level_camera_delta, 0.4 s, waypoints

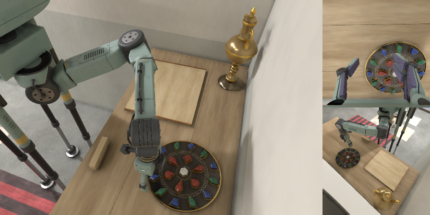R -34 696 301, 1 100 0, 34 0 94, 87. Base. Camera 794, 0 76 65, 100 0 0

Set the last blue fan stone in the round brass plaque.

R418457558501500501533
